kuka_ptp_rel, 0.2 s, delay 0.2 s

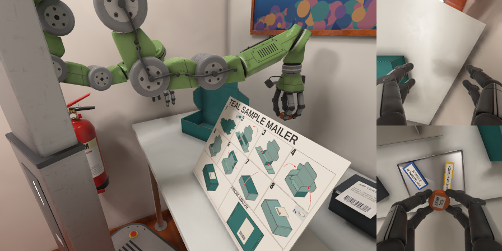R joints 32 14 61 33 51 -136 -33, 522 -473 173, 1 -1 -100, 62 79 -1, 24, tips 19 -21 146, 18 20 146, -18 19 145, -18 -19 146. L joints -9 -21 77 54 54 -141 -34, 481 132 139, 2 0 -100, 12 99 0, 103, tips 18 60 147, 18 -59 147, -18 -60 147, -18 60 147. Torso joints 734. Base. Camera -257 -682 490, 68 60 -42, 64 -77 -7

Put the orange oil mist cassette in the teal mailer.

R: PTP_REL {A1 -4.33, A2 -9.73, A3 10.80, A4 -0.24, A5 1.10, A6 -1.56, A7 13.30}
R: GRIP(9.3)
L: GRIP(103.3)
